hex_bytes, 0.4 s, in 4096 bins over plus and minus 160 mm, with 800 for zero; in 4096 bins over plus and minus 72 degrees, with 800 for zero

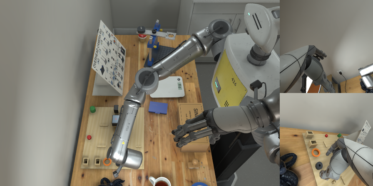R -116 1157 434, 0 100 0, -63 0 77, 37, tips 13 14 134, 16 88 136, 7 47 80, -11 44 72. L 145 571 277, -48 87 -11, 86 49 15, 104, tips 9 10 133, 25 -112 135, 6 -113 135, -11 -113 131. Base. Camera 1229, 0 81 59, 100 0 0

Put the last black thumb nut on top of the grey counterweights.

8007F490D800800800B3280B83B7FF8007AE8008008008008008008007F9800801800800800000800800800800800800800800800800800800800800800
